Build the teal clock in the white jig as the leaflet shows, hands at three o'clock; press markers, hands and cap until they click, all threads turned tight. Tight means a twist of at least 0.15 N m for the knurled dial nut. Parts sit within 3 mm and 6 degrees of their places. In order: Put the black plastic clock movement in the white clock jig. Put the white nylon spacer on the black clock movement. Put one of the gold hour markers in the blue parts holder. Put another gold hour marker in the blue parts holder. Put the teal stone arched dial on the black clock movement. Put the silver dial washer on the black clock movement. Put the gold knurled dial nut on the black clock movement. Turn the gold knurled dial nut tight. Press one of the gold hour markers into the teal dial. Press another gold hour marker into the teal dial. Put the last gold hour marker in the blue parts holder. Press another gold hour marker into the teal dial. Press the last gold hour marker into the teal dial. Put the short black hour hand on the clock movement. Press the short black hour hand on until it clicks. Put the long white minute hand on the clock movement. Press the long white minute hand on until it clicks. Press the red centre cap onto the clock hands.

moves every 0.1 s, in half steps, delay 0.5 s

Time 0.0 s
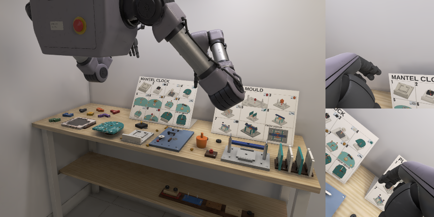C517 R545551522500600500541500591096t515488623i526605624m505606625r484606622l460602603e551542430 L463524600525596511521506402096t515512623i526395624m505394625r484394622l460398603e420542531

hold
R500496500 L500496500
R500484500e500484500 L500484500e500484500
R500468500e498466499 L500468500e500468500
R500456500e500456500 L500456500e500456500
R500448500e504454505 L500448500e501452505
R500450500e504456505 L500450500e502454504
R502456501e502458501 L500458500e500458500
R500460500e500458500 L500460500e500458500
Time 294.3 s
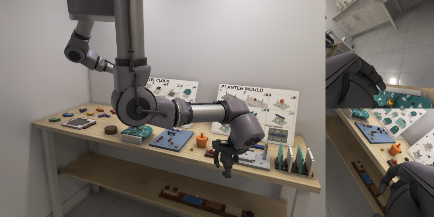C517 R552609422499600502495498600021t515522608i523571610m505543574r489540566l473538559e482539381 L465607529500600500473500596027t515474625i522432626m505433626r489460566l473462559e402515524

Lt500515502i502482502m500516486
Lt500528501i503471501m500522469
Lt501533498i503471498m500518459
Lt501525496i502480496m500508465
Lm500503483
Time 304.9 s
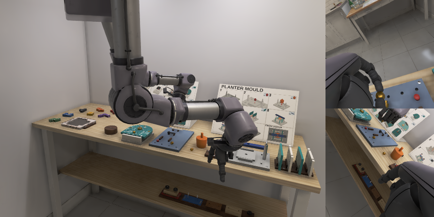C517 R546609432499600502491498600071t515488623i526605625m505543574r489540566l473538559e478539388 L507605522485599507515496599003t516467608i522443609m505456566r488459559l472461553e457535502

B474555536
B478548532
B482541527
B486531520
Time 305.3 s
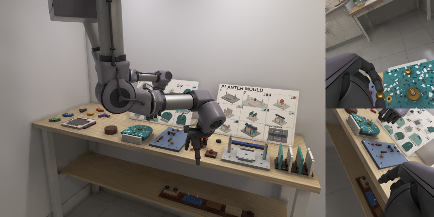C517 R526609461498600502481498598071t515488623i526605625m505543574r489540566l473538559e463539409 L477605546485599505504496600003t516467608i522443609m505456566r488459559l472461553e431535520

B490521514
B496509506
hold
hold
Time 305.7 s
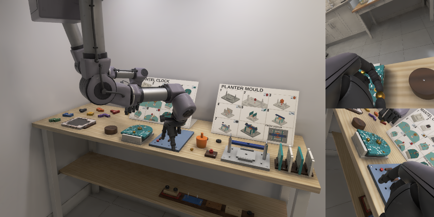C517 R506609484498600501471498596071t515488623i526605625m505543574r489540566l473538559e448539427 L449605564484599503494496600003t516467608i522443609m505456566r488459559l472461553e405535534

hold
hold
hold
hold
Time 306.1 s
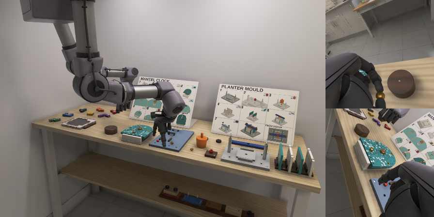C517 R500609490498600501469498595071t515488623i526605625m505543574r489540566l473538559e444539431 L441605568484599503492496600003t516467608i522443609m505456566r488459559l472461553e398535537

hold
hold
hold
R499500502t500508501i499493501 L509502496500494500500
R497500505502500501500t500512501i499490501 L519504492500486500500
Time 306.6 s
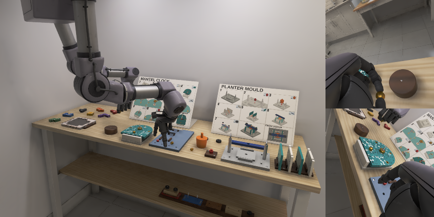C517 R500609489498600501469498595071t515488623i526605625m505543574r489540566l473538559e444539431 L441605568484599503492496600003t516467608i522443609m505456566r488459559l472461553e398535537

R496500507503500502500t500514501i499488501 L530508490500478500500
R496500507505502503500t500512500i499490500 L538510488500472500500
R496500507t500511500i499490500 L544510485500468500500
R494502506502500504500t500511500i499489500 L547512484501468498500i500504498m500500501
R492502509504500505500t500511500i499489500 L547512484501466498500t501498500i500503498
R494500510507502504500t500511500i499489500 L547512484501466498500t501497500i500504498
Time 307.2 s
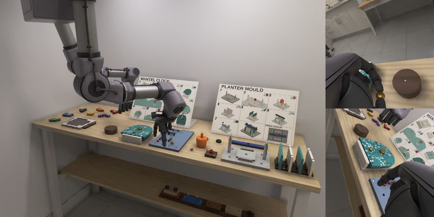C517 R500609490498600503469497595055t515499624i525595626m505543574r489540566l473538559e444539431 L445606567484599501483496598003t516467608i522443609m505456566r488459559l472461553e399535537

R493500512507502504500t500510500i499489500 L545512483500466500500t501496499m500500499r500500499
R490502513506502506500t500508500i499489500 L548512482500464500500t501495498i500505497m500500497r500499498l500500499
R492500514506502506500t500507500i499489500 L547512484501466498500l500499498
R491500515509502505500t500508500i499489500 L547512484501466498500t501494498i499506497m500499497r500499498
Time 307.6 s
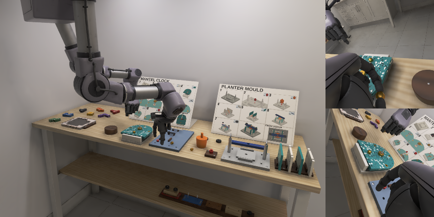C517 R498609492495600505470493595035t515512624i524582626m505543574r489540566l473538559e444539431 L455609563484599498459495591003t516467608i522443609m505456567r488459559l472461553e402534536

R491502515509502505500t500510500i499494500 L547512484501466498500
R488502516508502507500t500503500 L545512483501466498500
R489500514508502507500t500504499i499493498m500500499r500500499l500500499 L540510484501470498500
R489502514508502507500t500499500i500498500m500500501r500499500l500499500 L533510487500474500500
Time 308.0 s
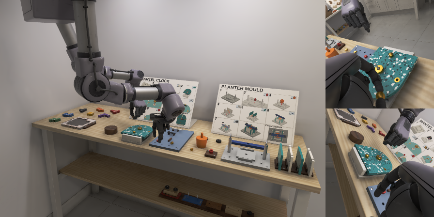C517 R496609495491599510472488595018t515523624i522568626m505543574r489540566l473538559e444539432 L465611559485599494437495578003t516467608i522443609m505456565r488458558l472461552e405534533

R490502517509502505500t500503500i500499500r500499500 L522514490500484500500t501495498
R490500517510502506500t500503499i500498499m500501500r500500499 L513520494503490499500t501497499i500504498
R488502516509502508500t500500501i500501500m500501500r500501500 L504514498t501498499i500503498m500501502r500500501l500501501
R489502514508502507500t500499500i500500501 Lm500501503r500501502l500501502
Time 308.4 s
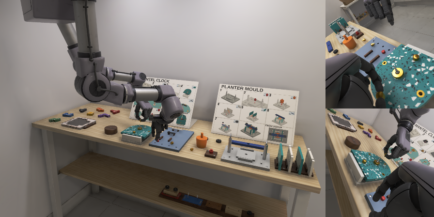C517 R494609499487598516474481595007t515530624i522561626m505543574r489540566l473538559e444539432 L475614556487599490420495560003t516467608i522443609m505455563r488457556l472460551e408533530

R490502517508502507500t500503499i500497499m500500499r500500499l500501499 Lt501497499m500501503
R488502516508502507500t500502500i500501500m500499500r500500501l500501500 Lr500501502
R489502514509502505500 L500502500
R488502516509502505500i500503501r500500501l500500501
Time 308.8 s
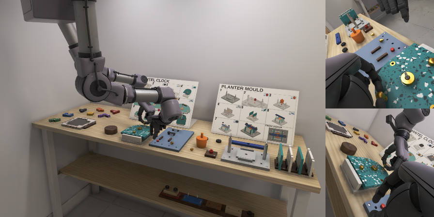C517 R491610502482596522476474594003t515533624i521558625m505544574r489540565l473537559e445539433 L478617554488599490415495553003t516467608i522443609m505455563r488457556l472460551e410533529

R488502516508502507500
R489502514508502507500
R491502515508502507500
R490502517508502507500
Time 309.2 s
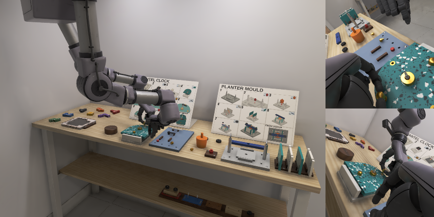C517 R489610506479593528479467592003t515534624i521559625m505543574r489540566l473538559e445538433 L478617554488599490415495553003t516468609i522443609m505456566r488459559l472461553e410533529

R490500517509502505500
R489502514509504505500
R489502514508504507500
R488502516508502507500
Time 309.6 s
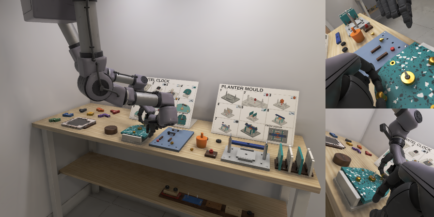C517 R486611510474591534482461590003t515533624i522560626m505543574r489540566l473538559e446538435 L478617554488599490415495553003t516468609i522443609m505456566r488459559l472461553e410533529

R488502516509502505500
R489502514509502505500
R489502514508502507500
R491502515508502507500t500502500i500498500
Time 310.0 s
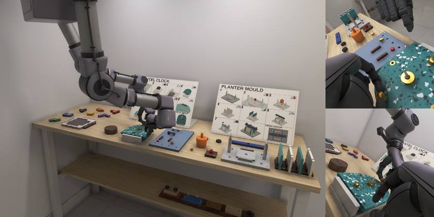C517 R484611513471587540486455588003t515533624i522560626m505543574r489540566l473538559e447538436 L478617554488599490415495553003t516468609i522443609m505456566r488459559l472461553e410533529

R492502514508502507500t500506500i499495500
R493502512507502504500
R491502511505500503500t500505500i499494500
R491500511504500505500t500505500i499494500
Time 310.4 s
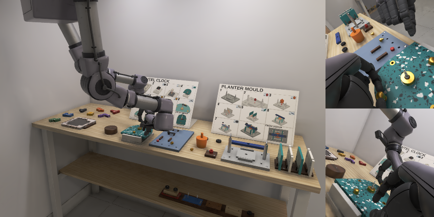C517 R481611517468583545489449586003t515533624i522560626m505543574r489540566l473538559e448538437 L478617554488599490415495553003t516468609i522443609m505456566r488459559l472461553e410533529

R494500510504502505500t500502499i500497499
R495502509505502503500t501508498i500492497m500500498r500500498l500500498
R493504508505500503500t501509497i499492497m500500497r500500497
R494506506503500502500t501505499i500495499m500500497r500500497l500500497
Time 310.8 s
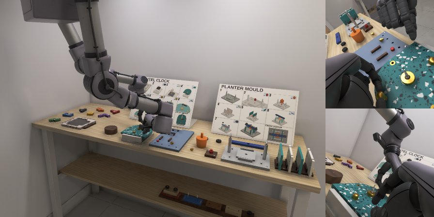C517 R479611520465580549492445583000t515539625i521555626m505543574r489540566l473538559e449538439 L478617554488599490415495553003t516468609i522443609m505456566r488459559l472461553e410533529

R498508503t501504499m500500497r500500497
R498508503502500501500m500500497r500500497l500500498
R501508503t501505499r500501498l500501498
R500508500
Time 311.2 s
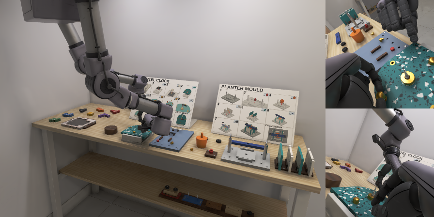C517 R478612522463577552494442581000t515542624i521551625m505543572r489540565l473538558e451538440 L478617554488599490415495553003t516468609i522443609m505456566r488459559l472461553e410533529

hold
hold
R500500500t501504498l500500501
Rm500500501r500500501
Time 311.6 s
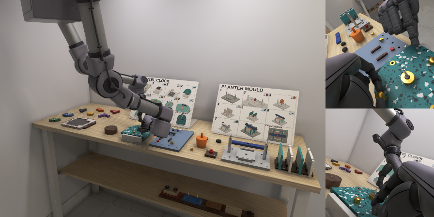C517 R477613523463576553495441580000t514541624i521551626m505543569r489540561l473538556e453537442 L478617554488599490415495553003t516468609i522443609m505456566r488459559l472461553e410533529

hold
Rt501505498
Rm500501499r500500499
Rl500500499 L503500499
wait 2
Rt501504499
hold
R500502500 L500502500t501495498i500504498
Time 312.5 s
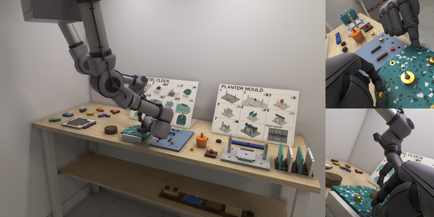C517 R477614523463576553495441581000t514542624i521551626m505544569r489541561l473539556e454537442 L478617554488599490415495553003t516468609i522443609m505456566r488459559l472461553e410533529

R501506498i500496499 L500506500497500501500m500500499r500499499
R502510497 L500508500l500500499
R500510496 L500508500m500500498r500499498
R499508497t501503499i500498499 L498506499
Ri500498499m500499501r500500501l500500501 L497506498l500499499
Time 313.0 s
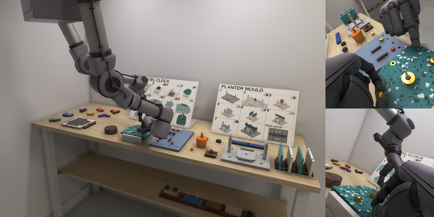C517 R477614523463576553495441581000t514541624i521551626m505544568r488541561l473539555e454537442 L478618554488599490415495553003t516467608i522443609m505456566r488459559l472461553e411533529

R498506499t501503499i500496499m500499502 L496506500t501495499i500505498m500499499r500500499
Rt500508496i499491496m500500501 L496506500t501494498i500506497
Rt501512495i499487494m500500498r500500499l500500499 Lt501493498i500507497l500500499
Rt502514493i499484492m500500497r500500497l500500498 Lt501492497i499508496m500500499
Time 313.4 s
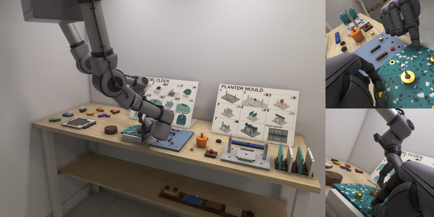C517 R477616522463576554495441580000t514543624i521551626m505544568r488541561l473539555e456537442 L479619554488599489415495553003t516467608i522443609m505456564r488458557l472461552e411532530

Rt501505498i499493497m500500497 Lt501491497i499509496
R498504499t501499500i500499500m500500497r500501497l500501498 L497504498497500501500t502487495i499512493
R499506497m500501498 L496506500496500500500i499513492
Rm500501500r500500501l500501500 L495510501493500500500t503487495
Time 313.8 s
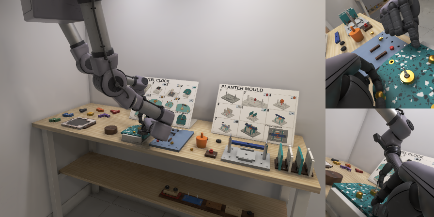C517 R477616522463576553495441580000t514544623i521551626m505544569r489541561l473539555e456537443 L478619554488599489415495553003t516467608i522443609m505455564r488458556l472460552e411532530

R498506496t501506497i499489495m500500502l500499501 L493512500493500500500i499514492r500499499
Rt502514493i499480490m500500501r500500501
Rt502516491i498478488m500500499r500501499l500500499 L494508499497500501500
Rt502508496i499487494m500500497r500501497l500501498
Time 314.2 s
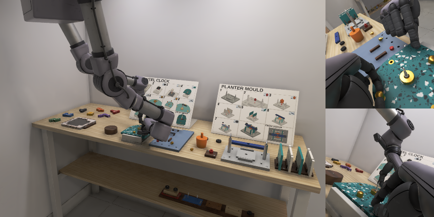C517 R477616522463576554495441580000t514545622i521553626m505544565r488542558l472539553e456537443 L478619554488598487415496553001t515465607i522443609m505455563r488458556l472460551e412532531

Rt502498500i500498499m500500497
Rt502492503i500506503m500500497r500501498l500501498
Rm500500501r500500501l500500501
Rt503499501i500498500m500500503r500499502 Lt503487495i499514491
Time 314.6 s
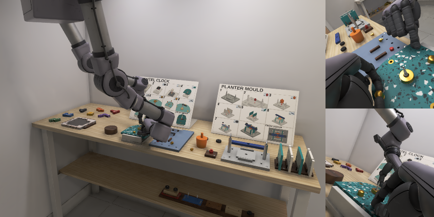C517 R477617522463576553495441580000t511548620i521549624m505544566r488542559l473539554e457537443 L478620554488598484415498553001t515465607i522444609m505455563r488457556l472460551e412531534

Rt503502501i499495498r500499503l500499502 L495508497502500501500t503486495i499515491
Rt504503500i500493497 L495510497t503486494
Rt504505500i499493497m500500501 L495512497502500504500i499515491
Rt504506499i499492496l500500501 L495512497
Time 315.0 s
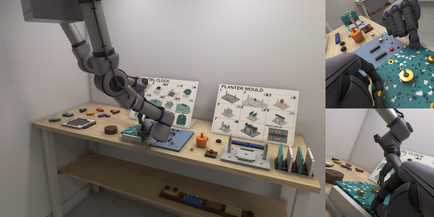C517 R477617522463576553495441580000t511547620i521549625m505544563r488543556l472540551e457537443 L478620554488598483415498553001t515465607i522444609m505455563r488457556l472460551e413531534

Rt505507499i499491496
Rt505508498i499489495
Rt505503500i500494498
Rt505500501i500497499m500500501r500499501l500499501
